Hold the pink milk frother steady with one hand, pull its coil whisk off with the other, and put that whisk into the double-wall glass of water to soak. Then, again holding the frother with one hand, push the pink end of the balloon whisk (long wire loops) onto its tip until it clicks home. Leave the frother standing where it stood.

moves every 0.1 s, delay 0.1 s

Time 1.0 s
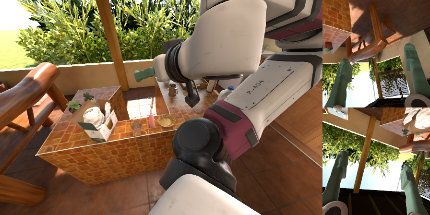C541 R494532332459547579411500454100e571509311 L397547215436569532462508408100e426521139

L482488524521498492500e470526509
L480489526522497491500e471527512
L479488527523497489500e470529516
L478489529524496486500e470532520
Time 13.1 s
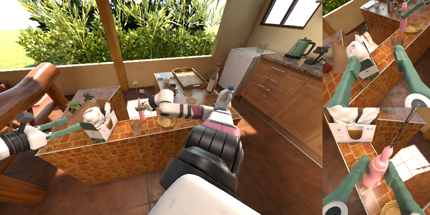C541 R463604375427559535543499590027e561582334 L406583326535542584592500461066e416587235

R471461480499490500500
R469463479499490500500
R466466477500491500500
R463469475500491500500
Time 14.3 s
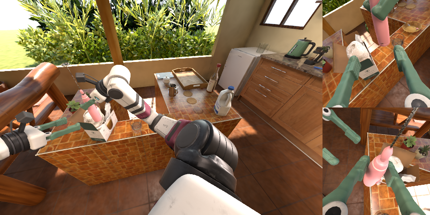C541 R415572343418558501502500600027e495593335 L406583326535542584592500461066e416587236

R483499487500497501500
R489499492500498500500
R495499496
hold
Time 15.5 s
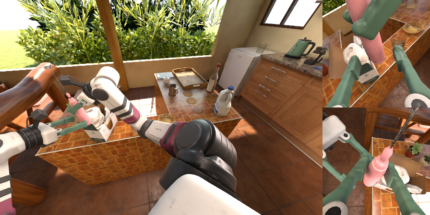C541 R408572337418557498497500600027e483593327 L409587333536542583592500461062e418585239

L506507514
L505506511
L504505509
hold
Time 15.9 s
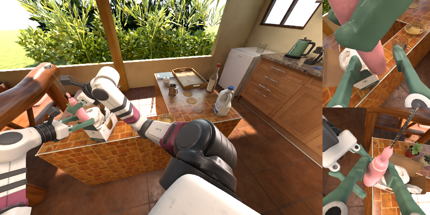C541 R408572337418557498497500600027e483593327 L412591340536542583592500461062e421583243

L501500501
hold
L500500499500500500460
L500500500500500500460
L500500500500500500460
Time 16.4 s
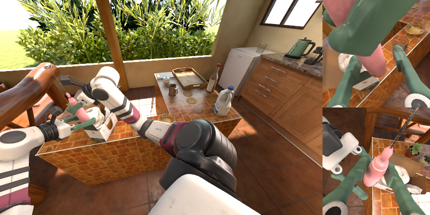C541 R408572337418557498497500600027e483593327 L413591341535542583592500461062e421582244

hold
hold
L500500499500500500460
L500500499500500500460
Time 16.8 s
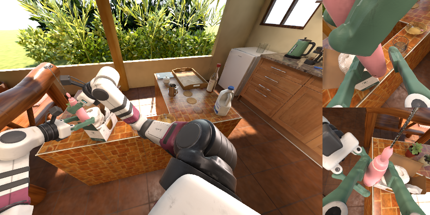C541 R408572337418557498497500600027e483593327 L413591341535542583592500461043e421582244

L500499500500500500461
hold
hold
hold
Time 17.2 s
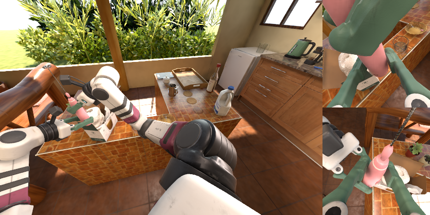C541 R408572337418558497497500600027e483593327 L412591341536542583592500461032e421582244

hold
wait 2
R500500500500500500519
hold
hold
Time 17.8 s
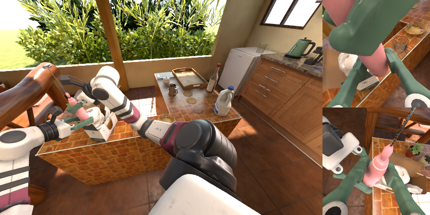C541 R408572337418558497497500600027e483593327 L413591341536542583592500461032e421582244

hold
L500500499
hold
hold
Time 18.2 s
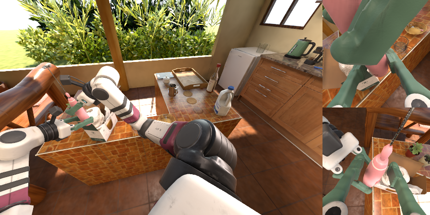C541 R408572337418558497497500600046e483593327 L413591341535542583592500461032e421582244

R500500500
R500498500500500503500
R501495500500500507500
R501491500500500511500
R502488500500500515500
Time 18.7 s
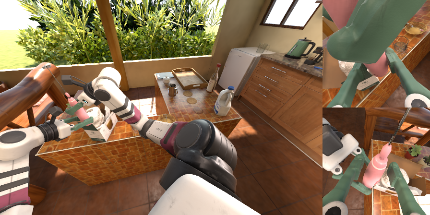C541 R408571338416553497497500600046e485594327 L413591341536542583592500461032e421582244

R502486499500500517500
R502485499500500518500
R502485500499500519500
R502485500499500519500
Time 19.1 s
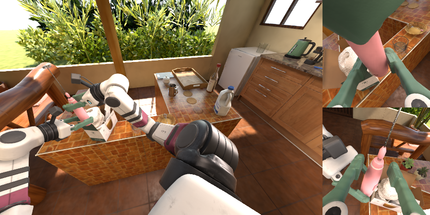C541 R408565337405531497497499600046e492600327 L412591341536542583592500461032e421582244

R502485499500499519478
R502485499500499519500
R501485499499500519500
R501485499499500518500
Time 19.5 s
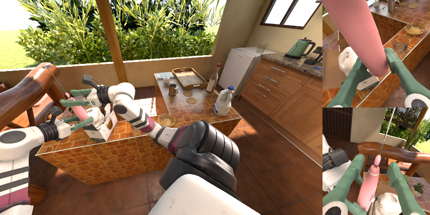C541 R409559337400503496496499600044e500606324 L412591341535542583592500461032e421582244

R501486499500500518500
R501487499500500517500
R501488499499500515500
R501490499499500513500
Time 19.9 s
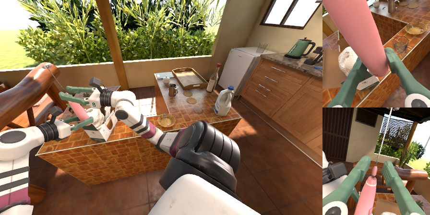C541 R410552337403477496497498600024e501610319 L412591341535542583592500461032e421582244

R501493500500500510500
R501495500500500507500
R500497500
R500499499500500501500
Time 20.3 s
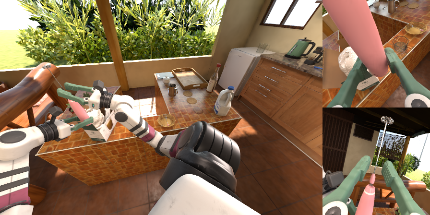C541 R410549337408461497497499600024e501612316 L412591341535542583592500461032e421582244

R500499499
hold
hold
R500500500500500500476
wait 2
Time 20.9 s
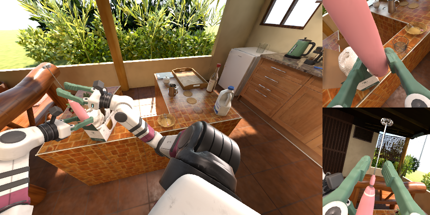C541 R410549337408461497497499600024e501612316 L412591341535542583592500461032e421582244

hold
hold
hold
hold
